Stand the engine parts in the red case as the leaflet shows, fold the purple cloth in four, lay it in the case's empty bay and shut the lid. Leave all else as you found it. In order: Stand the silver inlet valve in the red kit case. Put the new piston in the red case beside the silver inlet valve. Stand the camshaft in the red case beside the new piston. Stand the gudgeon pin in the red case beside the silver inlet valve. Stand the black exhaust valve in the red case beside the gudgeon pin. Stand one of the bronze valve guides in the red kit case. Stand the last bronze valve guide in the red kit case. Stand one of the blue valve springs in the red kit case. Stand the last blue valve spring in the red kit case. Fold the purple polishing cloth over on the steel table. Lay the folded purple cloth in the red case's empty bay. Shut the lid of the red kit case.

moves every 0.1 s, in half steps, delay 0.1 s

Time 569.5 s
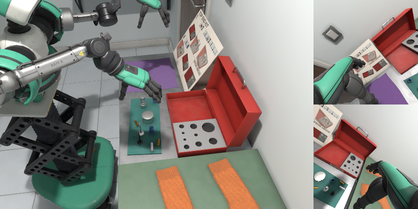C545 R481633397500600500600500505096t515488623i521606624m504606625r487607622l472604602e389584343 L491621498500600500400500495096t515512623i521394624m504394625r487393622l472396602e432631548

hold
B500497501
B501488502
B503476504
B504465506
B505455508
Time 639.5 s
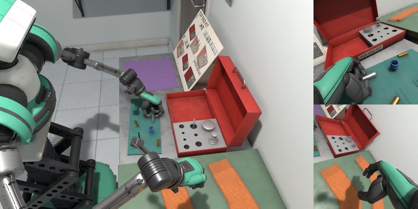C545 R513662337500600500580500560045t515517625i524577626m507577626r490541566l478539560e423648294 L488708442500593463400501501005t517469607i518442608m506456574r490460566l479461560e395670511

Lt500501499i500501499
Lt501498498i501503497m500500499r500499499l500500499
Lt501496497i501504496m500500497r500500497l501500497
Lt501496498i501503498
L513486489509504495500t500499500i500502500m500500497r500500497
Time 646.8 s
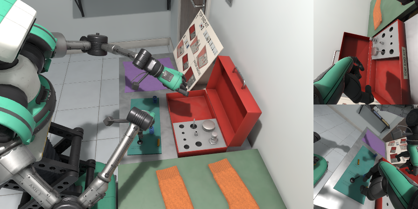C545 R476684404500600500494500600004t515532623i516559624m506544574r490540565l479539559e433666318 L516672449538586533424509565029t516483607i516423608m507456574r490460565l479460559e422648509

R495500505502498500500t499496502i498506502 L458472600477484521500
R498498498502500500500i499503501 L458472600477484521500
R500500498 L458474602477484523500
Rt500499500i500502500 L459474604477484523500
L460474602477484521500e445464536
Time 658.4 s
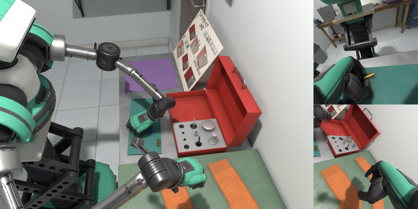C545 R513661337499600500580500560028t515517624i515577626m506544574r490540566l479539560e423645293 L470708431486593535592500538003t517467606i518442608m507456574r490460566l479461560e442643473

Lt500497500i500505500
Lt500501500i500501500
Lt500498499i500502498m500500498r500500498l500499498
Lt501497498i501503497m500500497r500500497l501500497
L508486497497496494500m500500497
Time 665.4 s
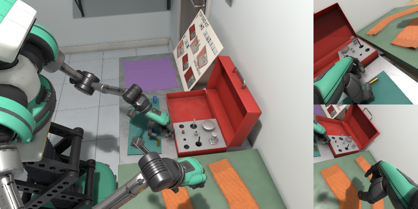C545 R513662337499600500580500560028t515517624i515577626m506544574r490540566l479539560e423645293 L495702409501596474401504510018t517476607i517430608m506456574r490459566l479461559e408683477

hold
hold
L500512500500498500500t500497500i500503500
L500522500500496500500t500495500i500505500
L500524500i501505500
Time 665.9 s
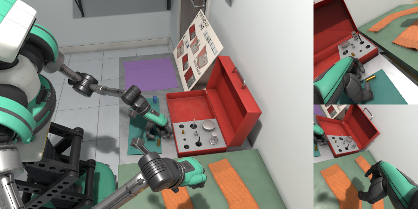C545 R513661337499600500580500560028t515517624i515577626m506544574r490540566l479539560e423645293 L494704408499596472400501505017t517476607i517431608m506456574r490459566l479461559e407684476

L500518500i501505500
Lt500498500i501505500
Li500505500
L500500500t500498500i500505500
Lt500497500i500505500
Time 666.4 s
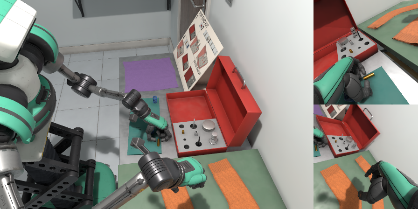C545 R513661337499600500580500560028t515517624i515577626m506544574r490540566l479539560e423645293 L494708408499596472400501504008t517470607i518438608m506456574r490459566l479461559e406685476

Lt500496500i501505500
Lt500496500i501505500
Lt500496500i501505500
Lt500496499i500505499
Lt500500499i500502499
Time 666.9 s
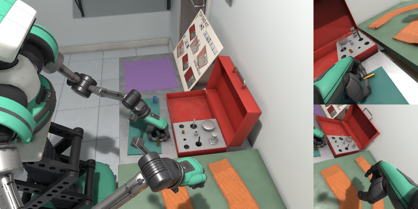C545 R513661337500600500580500560028t515517624i515577626m506544574r490540566l479539560e423645293 L494708408499596472400501504001t517466607i519445609m506456574r490459566l479461559e406685476

Lt501498498i501503497m500500498r500500498l500500498
Lt501497497i501504496m500500497r500500497
Lt501495498i501505498m500500497l501500497
L512480497511508493500m500500497r500500497
L539444491531520479500t500498499i501503499m500500497r500500497l501499498e566460506
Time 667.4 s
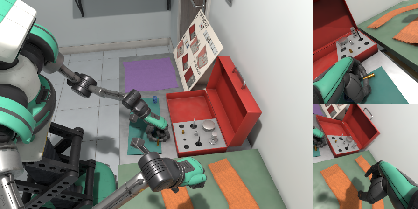C545 R513661337499600500580500560028t515517624i515577626m506544574r490540566l479539560e423645293 L494708408499596472400501504000t518465606i519446607m506456571r490459563l479461557e406685475

L554424486544528471500i500502499m500500497l500500498e587438510
L548430490548530471500t500498499m500500497r499499498l500499498e574442505
L536442488548532471500i500503498e555454498
L527448489548532469500
L525452491546532469500t500497499i501504498r500499499l500500499
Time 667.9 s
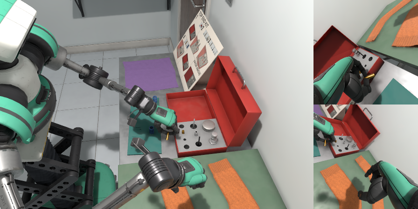C545 R513662337499600500580501560028t515517624i515577626m506544574r490540566l479539560e423645293 L506693407519598507407516532000t518465606i519446608m506456567r490459560l479460554e423672476

L525456493546532469500m500499499r500499498
L531470494548532469500t500496498i501505497m500499498l500499498
L537488492548532469500r500499498
L541516493544530471500t500495498i500506497m500500498r500499498l500499498
L545546493539528474500m500500498
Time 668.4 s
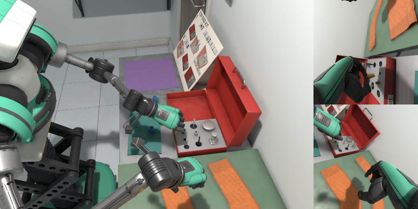C545 R513661337500600500580500560028t515517624i515577626m506544574r490540566l479539560e423645293 L515683406552577537427517566000t518465606i519446608m506455565r490458558l478459552e431663476

L537550496530522481500
L518526498
hold
L498500500498500500500t500496498i501505497
Lt501497499i501503498m500500501r500500501l501500501
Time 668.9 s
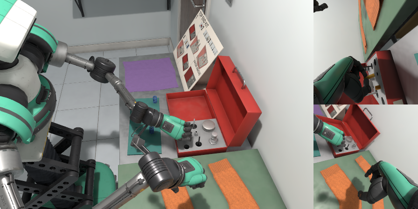C545 R513662337499600500580500560028t515517624i515577626m506544574r490540566l479539560e423645293 L524690405567560544440510579000t517465606i519446608m506455563r490457556l478458551e432662475

Lm500500503r500501502l501501502
L500502498498500498500r500501503
L500508498497500494500t500497499m500501503l500501502
L498512498497500494500
L500510502
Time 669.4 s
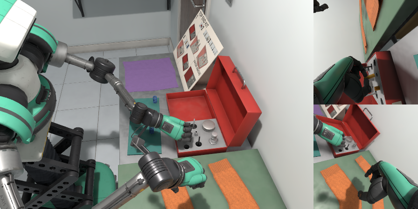C545 R513661337499600500580500560028t515517624i515577626m506544574r490540566l479539560e423645293 L524691405568559543440512579000t518466607i519446608m506456566r490458559l479459553e431663475

hold
L502502504
L502504502
L502504502502500500500
L496506496508502499500
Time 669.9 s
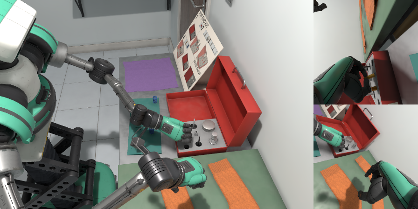C545 R513661337499600500580500560028t515517624i515577626m506544574r490540566l479539560e423645293 L524692405569559542440514579000t517466607i519446608m506456567r490458559l478460554e431664476

L491508489517504496500
L489512487519504496500e507494491
L493516491512504499500e505496493
L496516498e498500496
hold
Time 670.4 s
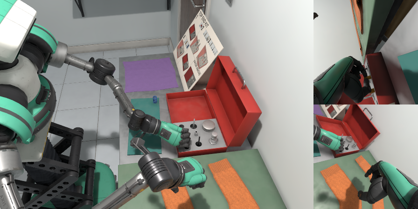C545 R513662337499600500580500560028t515517624i515577626m506544574r490540566l479539560e423645293 L523695404571552547443506582000t517466607i519446608m506456567r490458559l478460554e432664474

hold
hold
Rt500502500i500498500 Lt500499499i500502499
R497502506 L500496500500500498500t501500500i500501500
R487514541 Lt500501500i500499500
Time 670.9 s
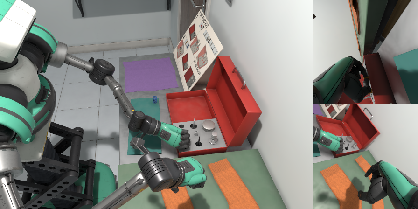C545 R513662337499600500580500560028t515517624i515576626m506544574r490540566l479539560e423645293 L522696403571552547443505582000t517466607i519446608m506456567r490458559l478460554e431664473

R477528578 L498496500500500500500t500502500i500498500
R471536595 L500492502t500503500i500497500
R468538597 L499484508498498502500t500505500i499493500m500500502r500500501l500500501
R470536597 L490468537493496507500t499509501i498488499m500500504r500500502l500500502
R470534597 L482454570486492512500t499512500i498485499m500500505r500500503
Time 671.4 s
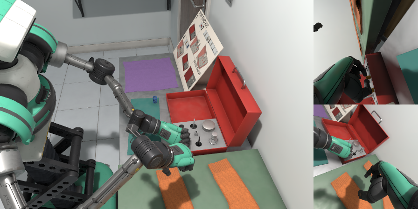C545 R507669356499600500580501560026t515519625i515575626m506544574r490540566l479539560e424650296 L522694404571552547442506582005t518469607i519443609m506456567r490458560l478460554e431663474

R470534599500500498500 L477452590480488518500t498512501i498484499m500500505l500500502
R470536599 L476458596477486521500t498508501r500500502e478482580
R470536597 L474462598477484521500t498503500r500500502l500500502e475478578
R471536595 L474462598477484521500t499501499m500500501r500500502
R471536595 L476462598477486521500
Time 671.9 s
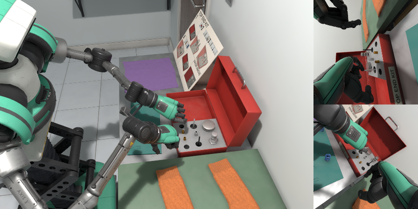C545 R498679383500600499580500560026t515519625i515575626m506544574r490540566l479539560e429659306 L515684426557570542433510574028t515483608i516423607m506457574r490458563l478460557e426660494

R469536595 L476464600479486524500t501500499r500501501l501500501
R469536595 L474464600479484524500r500501501
R471536595e519526561 L474464600477484521500l501501501
R471536593e517522562 L476464600477486521500r500501501
R474532584 L476464600477486523500
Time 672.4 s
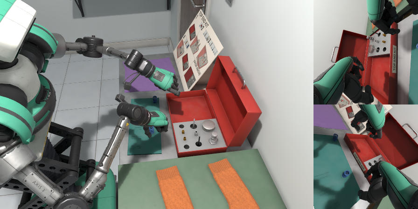C545 R490689409500600499580500560026t515519625i515575626m506544574r490540566l479539560e434668322 L508675452536588532422510562028t516483607i516423607m506457574r490459565l479460559e415653512

R484518550 L474462600475484523500
R494506515 L474464600477484521500
L476464598477486521500e457460539
L476466598477486521500
L474466598477486521500
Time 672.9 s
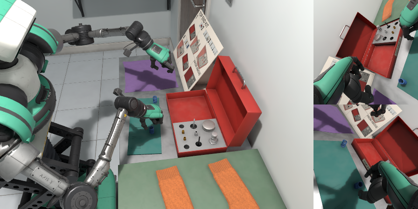C545 R486693420501600499580500560026t515519625i515575626m506544574r490540566l479539560e435670330 L500666479515598515413505549028t516483607i516423607m506457574r490460566l479461559e403643525

L475468590480488520500
R500500500 L485480557486492512500
hold
hold
hold
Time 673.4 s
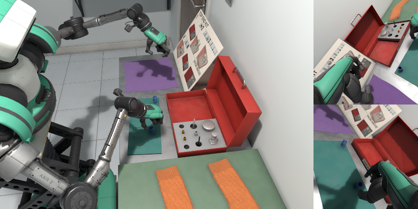C545 R486693421501600499580500560026t515519625i515575626m506544574r490540566l479539560e435671330 L494660496501600501409501540028t516483607i516423607m506457574r490460566l479461559e396638529

R500512500t500503500i500495500
R498524500t500505500i500493500
R498526500i500493500
R500520500t500505500i500493500 L500498500
Rt500505500i500493500
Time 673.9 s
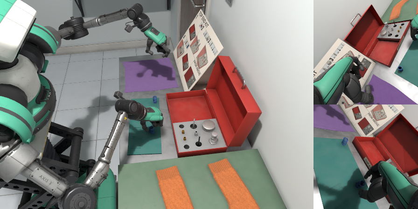C545 R486697420501600499580500560019t515522625i515569626m506544574r490540566l479539560e434672330 L495660496501600501409500540028t516483607i516423607m506457574r490460566l479461559e397638529

Rt500505500i501493500
Rt500505500i501492500
Rt500505500i501493500
Rt500505500
Rt500504499i501494498m500500499l500500499
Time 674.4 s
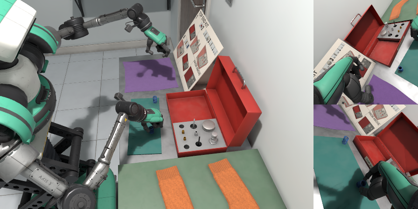C545 R486698420501600499580500560009t515528625i516560627m506544574r490540566l479539560e434672330 L495660496501600501409500540028t516483607i516423607m506457574r490460566l479461559e397638529

Rt501508497i502490496m500500497r500500497l501500498
R498500500t501509497i502489496l501500497
Rt501512497i501489497m500500497
Rt501510498i501491498m500500497r500500497l501500497
R504496496500502500500t501506499i501494499m500500497
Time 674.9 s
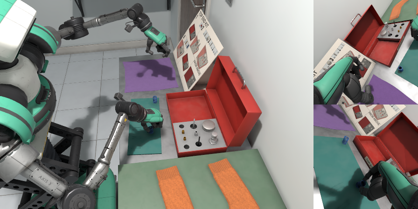C545 R486699420501600499580500560007t515529624i516558626m506544571r491540563l479539557e434672330 L495660496501600501409500540028t516483607i516423607m506457574r490460566l479461559e397638529

R525478479504514500500m500500497r500500497l500501498
R549458460510528501500t501506499i501493498r499501499
R563452447514540502500
R567456442516548502500
R570460438516552502500
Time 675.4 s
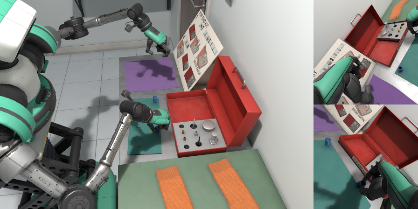C545 R495691413500600506590497544008t515528625i516558626m507544568r490540560l479540555e434671328 L495660496501600501409500540028t516483607i516423607m506457574r490460566l479461559e397638529

R572462438516552502500
R569470442516550502500
R567484444516548502500t502509498i501493497r500501499e508492501
R558512451512536501500i501492497m500500499l500501499
R545532461506524501500t501507498i500494498
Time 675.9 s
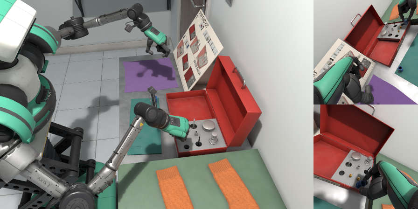C545 R514683398503598521600497497008t515528625i516558626m507544568r490541560l479540555e436669328 L495660496501600501409500540028t516483607i516423607m506457574r490460566l479461559e397638529

R525528479502512498500
R507508493500504498500t501508498i501493498
Rt501507499
Rt500506499i501493498
Rm500500501l500499501
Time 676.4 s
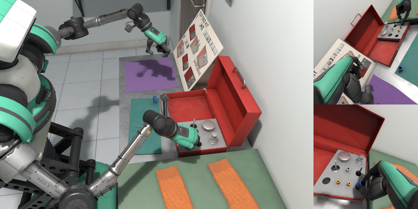C545 R521688392506597523599498486007t515529624i516559626m507544567r490541560l478541554e435669327 L495660496501600501409500540028t516483607i516423607m506457574r490460566l479461559e397638529

Rr500500501
R500504500498500498500
R500510500495502493500
R498512502493502493500
R498510502
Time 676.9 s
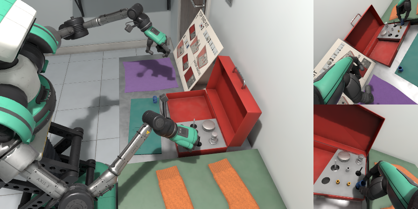C545 R521689392508597521599495486008t515529625i516559626m507544568r490541560l478540555e435670327 L495660496501600501409500540028t516483607i516423607m506457574r490460566l479461559e397638529

R498504500
R496502496
R496504496
R500506498500500502500
R504506504493500507500
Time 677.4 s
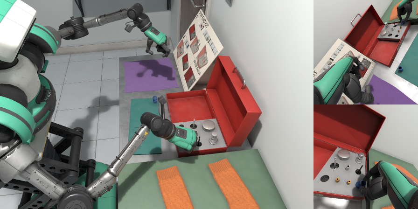C545 R520691392510598519599493485007t515529625i516559626m507544568r490541560l478540555e434671327 L495660496501600501409500540028t516483607i516423607m506457574r490460566l479461559e397638529

R509510511486500516500
R509516513484498518500t502507499i501492498
R505520509489498511500t502508498m500500499r500500499l501501499
R502518504495500505500t503509498i502491497
R500510502m500500498r500501498l501501498
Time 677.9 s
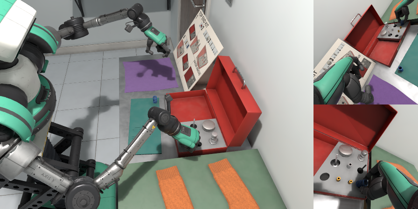C545 R522694393499600510599502486006t514530625i516557626m507544568r490541560l478540555e439668332 L495660496501600501409500540028t516483607i516423607m506457574r490460566l479461559e397638529

Rt500502500i500498500
Rt499500500i500499500
Rt498500502i499501502m500499508r500498507l500498507
Rt499502501i500500501l500498507
hold
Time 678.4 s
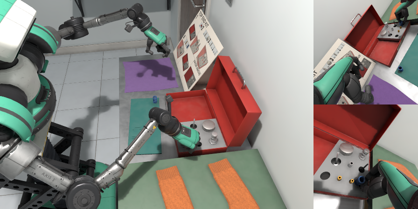C545 R522695393498600509599503486000t516536624i517551625m507544567r490541560l479540554e439668333 L495660496501600501409500540028t516483607i516423607m506457574r490460566l479461559e397638529

Ri500502500
R500496500t500495500i499510500
R500492498t500490500i498516500
R500488498t500484500i498523499
R500486498t500485500i499518500
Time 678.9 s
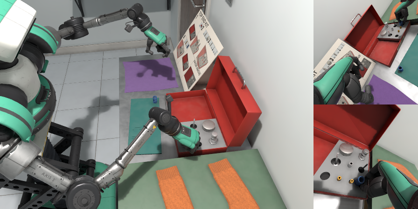C545 R522695393498600509599503486002t515534624i516559625m507543574r490540566l479539560e439668333 L495660496501600501409500540028t516483607i516423607m506457574r490460566l479461559e397638529

R500480498i500510500
R500472500
R497464508496512500500
R496456520490528501500i500499500
R497468526486534500500
